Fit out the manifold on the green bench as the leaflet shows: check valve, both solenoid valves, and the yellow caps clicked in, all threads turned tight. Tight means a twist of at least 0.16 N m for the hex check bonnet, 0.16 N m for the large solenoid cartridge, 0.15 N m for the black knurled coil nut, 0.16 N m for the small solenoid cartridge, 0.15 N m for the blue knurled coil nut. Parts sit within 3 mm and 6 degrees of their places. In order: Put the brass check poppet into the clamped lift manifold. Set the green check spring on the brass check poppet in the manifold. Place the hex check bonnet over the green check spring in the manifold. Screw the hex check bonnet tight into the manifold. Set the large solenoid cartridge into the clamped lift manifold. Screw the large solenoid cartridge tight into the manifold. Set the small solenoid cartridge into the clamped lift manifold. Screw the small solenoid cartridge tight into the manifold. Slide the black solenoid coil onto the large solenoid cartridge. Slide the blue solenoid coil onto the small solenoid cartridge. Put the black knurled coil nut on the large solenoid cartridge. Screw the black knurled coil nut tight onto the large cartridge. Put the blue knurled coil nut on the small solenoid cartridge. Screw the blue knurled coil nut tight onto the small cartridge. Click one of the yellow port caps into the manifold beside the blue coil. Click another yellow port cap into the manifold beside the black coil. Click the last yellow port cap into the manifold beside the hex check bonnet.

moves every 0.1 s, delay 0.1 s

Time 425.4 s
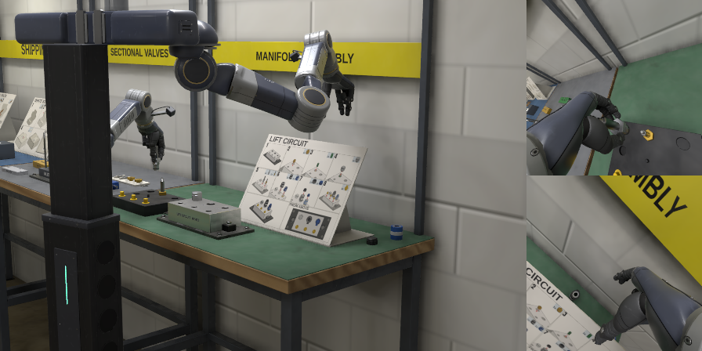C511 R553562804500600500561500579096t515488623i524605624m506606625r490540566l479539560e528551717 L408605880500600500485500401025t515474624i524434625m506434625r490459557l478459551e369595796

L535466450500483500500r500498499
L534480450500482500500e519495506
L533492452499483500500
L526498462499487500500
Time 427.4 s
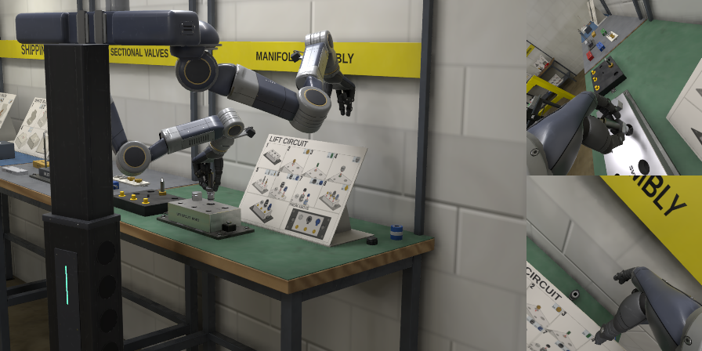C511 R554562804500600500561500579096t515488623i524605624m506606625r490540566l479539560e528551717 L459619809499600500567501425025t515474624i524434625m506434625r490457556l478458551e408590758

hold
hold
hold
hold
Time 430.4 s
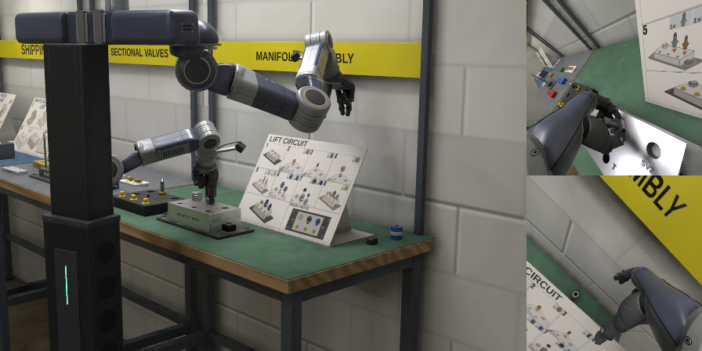C511 R553562804500600500561500579096t515488623i524605624m506606625r490540566l479539560e528551717 L459628809500600499502499400027t516475625i525433625m506433626r490458557l478459553e387598760

L498499500500551499500t499490498i499505499m500506498r500500497l500500498
L498499500500549499500t499489498
L498499500500548499500t499490498r500499497l501499498
L498499500500546499500t499491498r500499497l501499498
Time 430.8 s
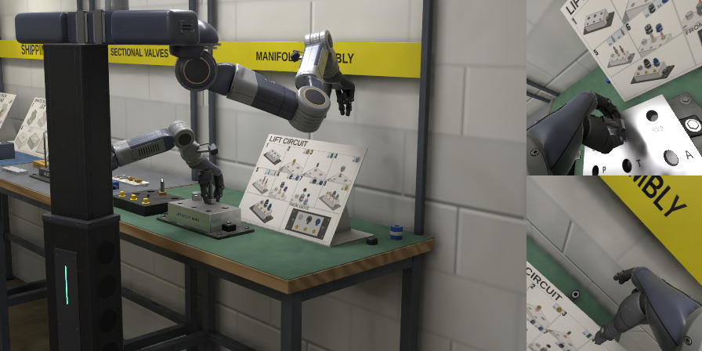C511 R553562804500600500561500579096t515488623i524605624m506606625r490540566l479539560e528551717 L459628809499600499433499426025t516474624i524434625m506433625r490460560l478460555e371601764

L498499500500545499500t498493498i499504499m500505499l500499498
L498499500500546499500t498494498i499503499m500504499r500499498l500499498
L498499500500549499500t498494499
L498499501500551499500t499495499r500499500
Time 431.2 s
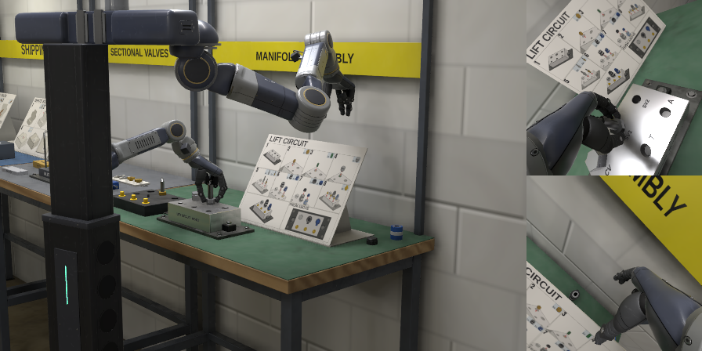C511 R554562804500600500562500579096t515488623i524605624m506606625r490540566l479539560e528551717 L459628809499600500401499486025t516474624i524433625m506433626r490458557l479459552e374601764

L499499501500552499500t499492498m500505498
L499499500500552500500r499499500
L499498500500551500500
L499498501500551500500t499490498i500504500r500499499
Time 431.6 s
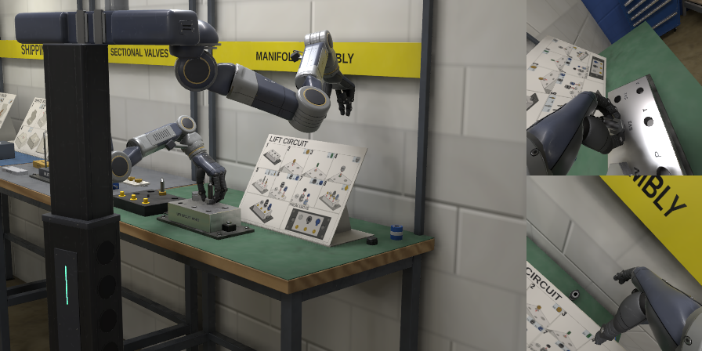C511 R553562804500600500561500579096t515488623i524605624m506606625r490540566l479539560e528551717 L459628809500600500419500559026t515474624i524434625m506433625r490458557l479459552e392597772

L499498500500551500500t499488497i500504499m500505498
L500498500500544499500m500506498r500500499e520483530
L500498500501532500500t499489498e505488532
L500498500501524500500t498490498m500505499e496491534
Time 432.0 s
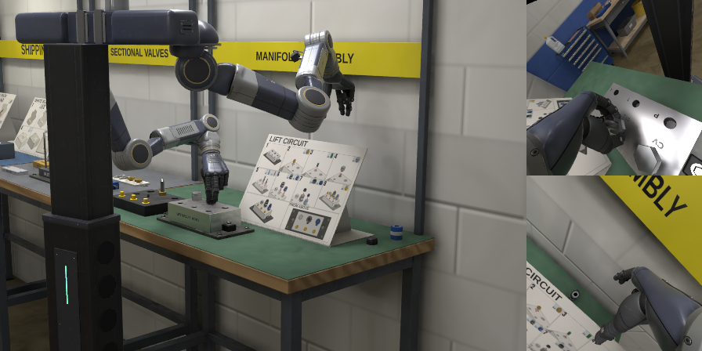C511 R554562804500600500561500579096t515488623i524605624m506606625r490540566l479539560e528551717 L459628809500600499479501598025t516474624i524434625m506434625r490457556l479459551e404590785

L499498499500520500500t498491498e496489532
L499498499500520500500t498492498i499503500m500504499e498487528
L500499499500523500500t498493499i499501500m500503499e502483529
L500499499500530499500t497494499r500500501l500500501e507477531
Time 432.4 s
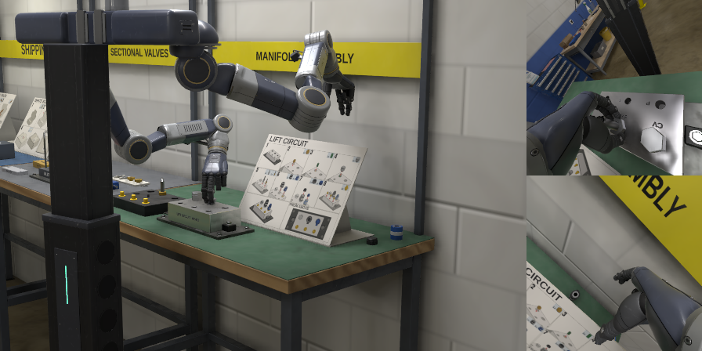C511 R553562804500600500561500579096t515488623i524605624m506606625r490540566l479539560e528551717 L459628809500600500513500599025t516474625i524434625m506434626r490457556l478459551e402586798

L499499499500535499500t497496499i500501500m500502499r500501502l500501502e511472530
L499499499500535500500t498497499i500501500m500501499r500501503l500501503e514472524
L499499500500532500500t498497499i500501500r500502502l501501502e516475516
L499499499500520500500t500499500i499500500m500501500r500500501l501500500e511483510
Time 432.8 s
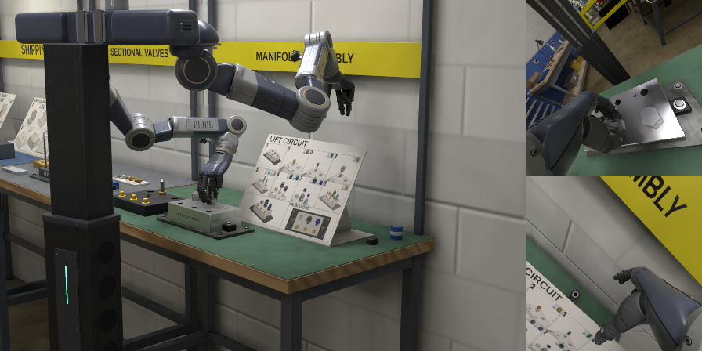C511 R553562804500600500561500579096t515488623i524605624m506606625r490540566l479539560e528551716 L459628810500600500558500582027t516475625i524434626m506433626r490458558l478459553e405576810

L499499499500505500500t501500500m500501500r500499498l500499498
L498499499500490499500t500502500i500498500m500499500r500499498e496498507
L498499499500479499500t499503500i500497500m500497500
L498499499500466500500t499504500i500496500m500496500
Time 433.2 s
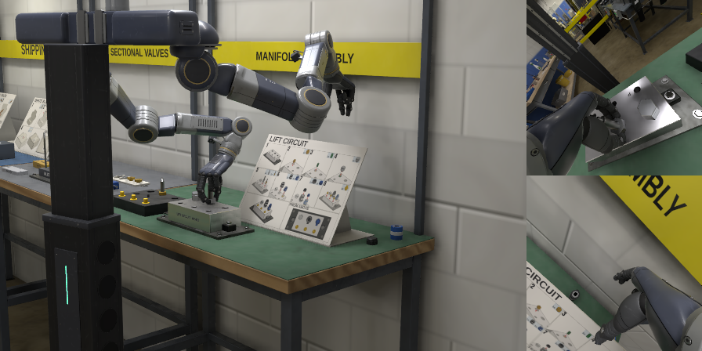C511 R554562804500600500561500579096t515488623i524605624m506606625r490540566l479539560e528551717 L459628809500600500567500574029t517476625i524432626m506432626r490458558l478459552e406572813

L498500499500454500500t499506500i500493500m500493500r500500502l501501502
L498500499500447500500t499504500r500501504l501501504
L498499499500446500500l500500503
L498499500500446500500l500500503e461528479
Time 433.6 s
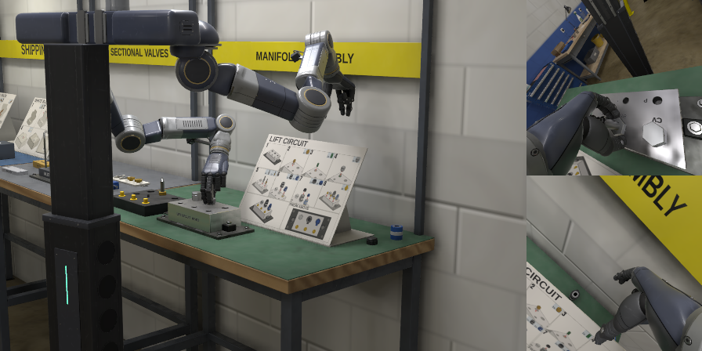C511 R554562804500600500561500579096t515488623i524605624m506606625r490540566l479539560e528551717 L459628809500600500509500600041t516481625i524426626m506426626r490458559l479460554e393581812

L498500500500446500500r500500502
L499500499500446500500r500500502
L499499498500447500500r500500502l500500502
L499499499500447500500r500500502
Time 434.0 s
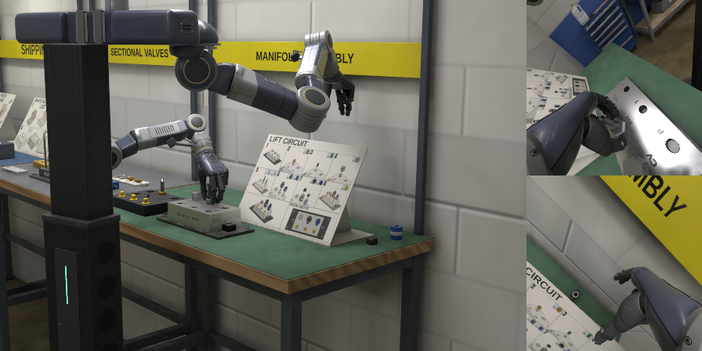C511 R553562804500600500561500579096t515488623i524605624m506606625r490540566l479539560e528551716 L459628809500600500433500575043t515482625i524424626m506425626r490459563l478460557e377593798

L499500499500446500500r500500502
L499500499500447500500l500501501
L499500499500448500500r500501501
L500500499501450500500r500501501
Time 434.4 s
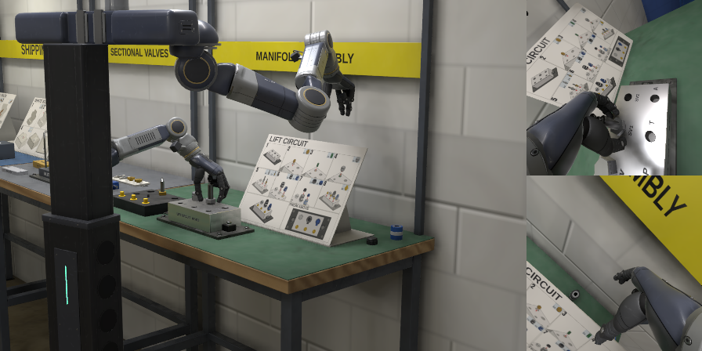C511 R553562804500600500561500579096t515488623i524605624m506606625r490540566l479539560e528551717 L459628809500600499400500503043t515482625i524424626m506425626r490459565l478460559e369600777

L500500499501453501500l501501501
L500500498501454501500
L500501499501453500500
L500501500500453500500
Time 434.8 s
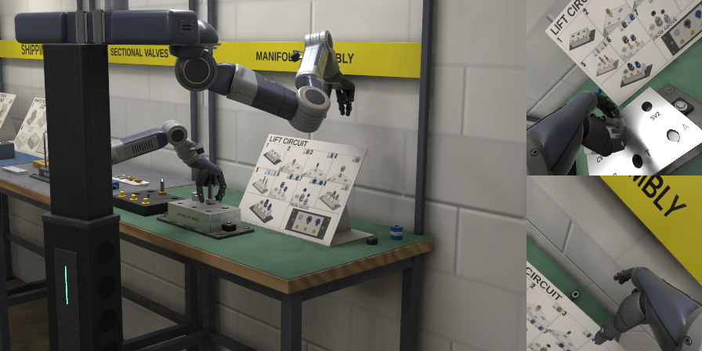C511 R553562804500600500561500579096t515488623i524605624m506606625r490540566l479539560e528551717 L459628809500600499424500435043t515482625i524424626m506425626r490460566l479461560e367601770

L499500500500450501500
L499500500500447501500
L500499500500446501500
L499499499500449501500t500495500i500505500m500505500
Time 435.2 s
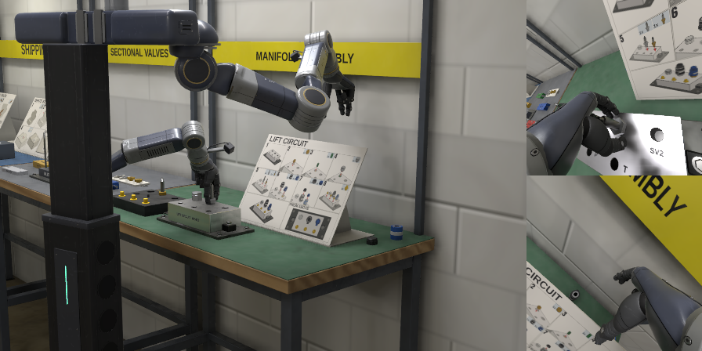C511 R553562804500600500561500579096t515488623i524605624m506606625r490540566l479539560e528551717 L459628810501600500489500401043t515482625i524424626m506425626r490460566l479461560e379599782

L499499498500463501500t500494500i500506500m500506500
L499499498500477501500t500494500i500506500m500506500e524493499
L499498499499484501500t500494500i500506500m500505500e518497486
L498499500499486500500t500497499i500503499m500502499e516499473
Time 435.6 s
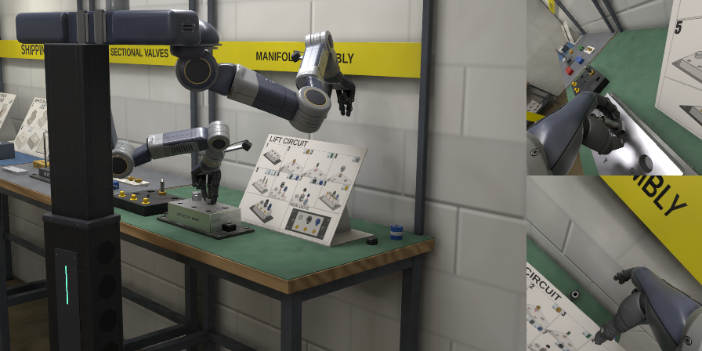C511 R554562804500600500562500579096t515488623i524605624m506606625r490540566l479539560e528551717 L459628809501600501545500411032t515477625i524430626m506430626r490460566l479461560e394594785

L498500499500490500500t500492498i499505499m500505498r500500498l500499498e512499475
L498500499500495501500t501488496i499506498m500507497r500500497l501500497
Lt501486497i499508499l501500497
Lt501486497i499509498m500508498r500500497l501500497
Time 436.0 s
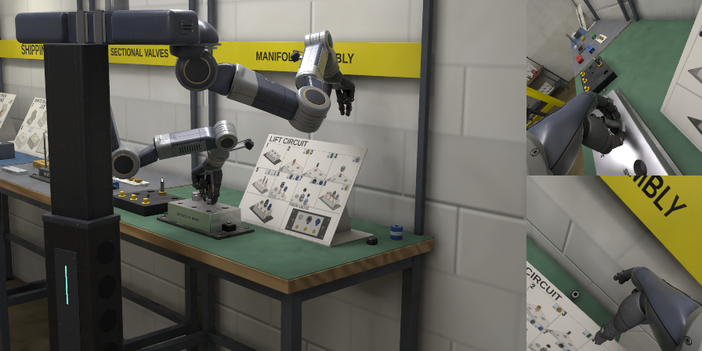C511 R554562804500600500561500579096t515488623i524605624m506606625r490540566l479539560e528551717 L459628809500600500558500419027t515474624i524432625m506432625r490460564l479461558e399594776

Lr500500497
L498500499i499507498l500500498
L498500499500502500500t501489497i499506498m500505498r500500497l500500498
L498500499500512500500t501491498i499504499m500504498l500500498
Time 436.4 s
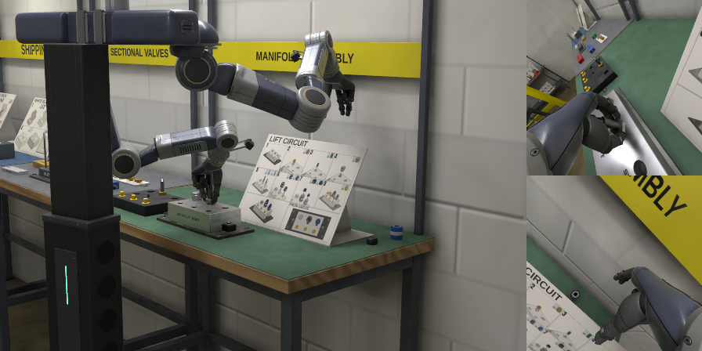C511 R553562804500600500561500579096t515488623i524605624m506606625r490540566l479539560e528551717 L459628810500600500558500419026t515474624i524433626m506433625r490460561l479461555e399594776

L498500499500524500500t501493498r500499497l500499498
L498500499500538499500t500492498l500499498
L498500499500549499500t499490498i499506499
L498500499500554500500t499488497i499507498m500505498r499499499l500499499
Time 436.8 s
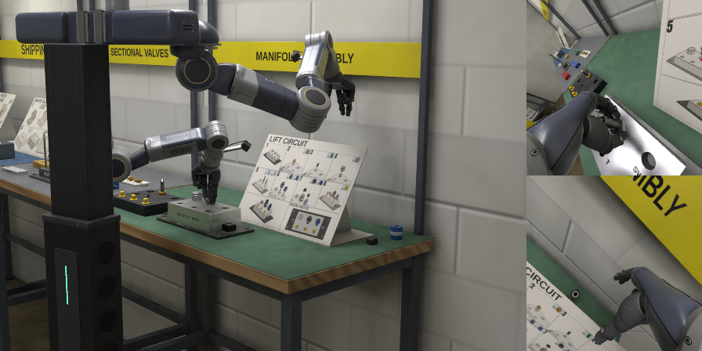C511 R554562804500600500561500579096t515488623i524605624m506606625r490540566l479539560e528551717 L459628809500600499527499404027t516474624i524432626m506433625r491459558l479460553e390597776

L499500499500554500500t499487497i499508498m500506498l500499499
L498500499501552499500t499488497r499499499
L498500499501549499500r500499499l500499499
L498500499500547499500
